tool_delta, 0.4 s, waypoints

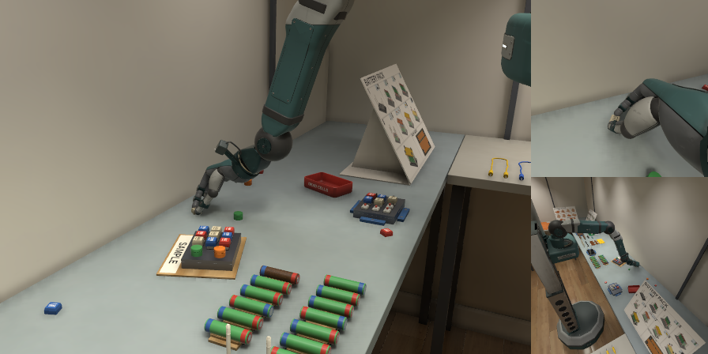R -144 410 1032, -53 82 -21, -36 0 93, 4, tips 15 34 124, 15 62 125, 6 44 69. Base. Camera 426, 0 31 95, 100 -1 0

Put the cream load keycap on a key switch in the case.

R499500500493519509499t499500500i500498499m500500501 B500500500
